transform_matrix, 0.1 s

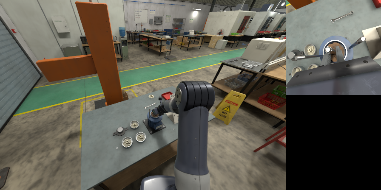R 609 93 943, 49 28 -82, 50 -87 0, 19. Base. Camera 28 160 1580, 79 6 -61, 8 -100 0
matrix: 0.713 0.499 0.492 0.609 0.414 -0.866 0.279 0.093 0.566 0.004 -0.825 0.943; gripper: 0.019
base: 0.000 0.000 0.000

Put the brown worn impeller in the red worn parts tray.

matrix: 0.710 0.507 0.488 0.609 0.415 -0.862 0.291 0.094 0.568 -0.004 -0.823 0.969; gripper: 0.000
